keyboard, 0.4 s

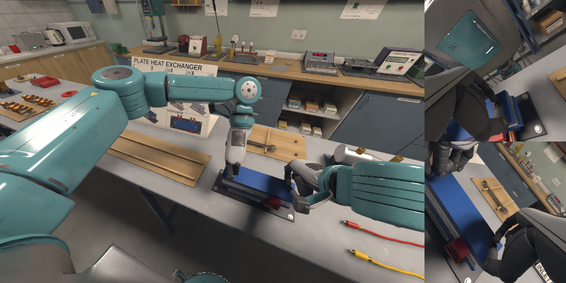R 210 360 185, 1 100 -1, 9 1 100, 5, tips 17 32 106, 19 59 109, 7 45 63. L 55 359 247, 0 100 0, 12 0 99, 5, tips 18 -32 106, 18 -59 108, 7 -45 63. Base. Head 22 44. Camera 438, 0 69 72, 100 0 0

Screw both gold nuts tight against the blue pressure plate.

R> a1 q40 z4 thumb 0 -1 -1 index 0 3 0 middle 0 -1 4 L> d1 w2 q41 z4 thumb 0 2 0 index 0 -3 -1 middle 0 0 3
